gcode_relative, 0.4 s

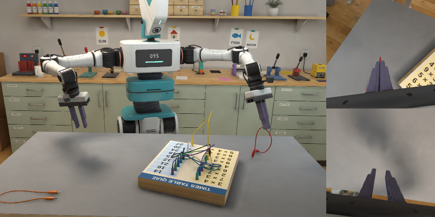R 359 -407 151, -21 16 -96, -36 -93 -8, 27. L 671 383 187, 39 13 -91, 36 -93 2, 1. Base. Camera 1744 -385 660, -92 25 -30, 26 97 1

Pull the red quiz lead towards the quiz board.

T2 G91 G1 X-29.8 Y1.2 Z60.7 A-2.7 B5.9 C-0.8 S0.3
